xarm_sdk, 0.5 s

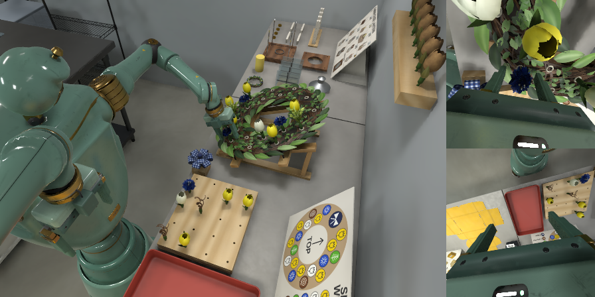R 307 -164 432, 0 0 -100, 0 100 0, 110. L 383 454 108, 41 -2 -91, 91 1 41, 59. Base. Camera 662 -338 971, -24 62 -75, 94 35 -1
right.set_servo_cartesian([307.1, -164.4, 432.1, -180.0, 0.0, 180.0])
right.set_gripper_position(850)
left.set_servo_cartesian([383.2, 454.2, 107.7, 155.7, 1.1, 90.0])
left.set_gripper_position(457)
base.move(0.0, 0.0, 0.0)

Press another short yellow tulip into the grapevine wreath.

left.set_servo_cartesian([376.7, 454.1, 117.8, 155.7, 1.1, 90.0])
left.set_gripper_position(459)
